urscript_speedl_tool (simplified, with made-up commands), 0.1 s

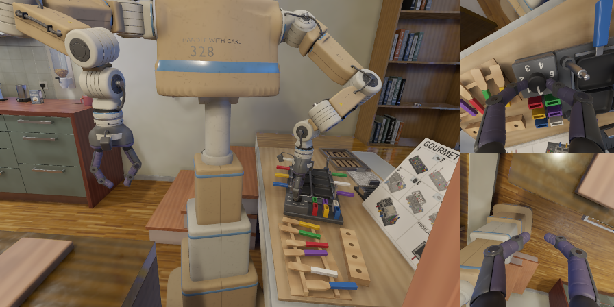R -269 287 541, 0 100 0, -97 0 -26, 23, tips 0 -20 146, 0 20 146. L 249 435 756, 0 100 0, 44 0 90, 26, tips 0 22 145, 0 -21 145. Base. Camera 515, 1 35 94, 100 -3 0

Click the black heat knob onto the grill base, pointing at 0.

right: speedl(in_tool([0.000, 0.000, 0.000, 0.00, 0.00, 0.00]), a=5)
right: rq_move(208)
right: set_thumb([0.000, 0.000, 0.000])
right: set_index([0.000, 0.000, 0.000])
left: speedl(in_tool([0.004, -0.002, 0.007, 0.00, 0.00, 0.00]), a=5)
left: rq_move(233)
left: set_thumb([0.000, 0.000, 0.000])
left: set_index([0.000, -0.010, 0.009])
set_base([0.000, 0.000, 0.00])
